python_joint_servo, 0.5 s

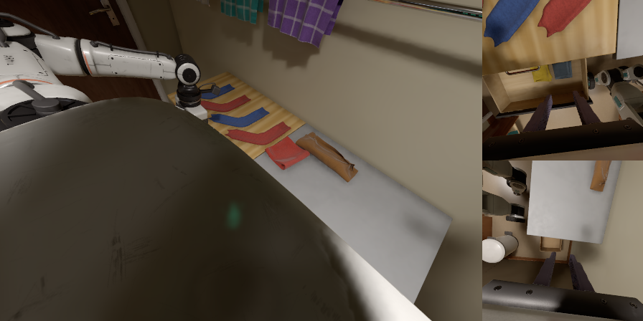R joints 107 59 -89 108 98 -98 -40, 452 -284 1032, 14 0 -99, 99 -1 14, 34. L joints 71 102 -89 118 87 -82 15, 246 487 833, -17 1 -99, -3 -100 -1, 53. Torso joints 341. Base. Head 50 55. Camera 116 55 1299, 37 44 -82, 77 -64 0
right.servo_j([1.873, 1.034, -1.547, 1.893, 1.704, -1.702, -0.691])
right.gripper.move(0.034)
left.servo_j([1.244, 1.772, -1.559, 2.058, 1.518, -1.432, 0.259])
left.gripper.move(0.053)
torso.move(0.341)
base.move(0.000, 0.000, 0.000)
head.move(0.872, 0.961)

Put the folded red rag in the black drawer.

left.servo_j([1.285, 1.516, -1.449, 2.068, 1.528, -1.563, 0.493])
head.move(0.870, 0.961)
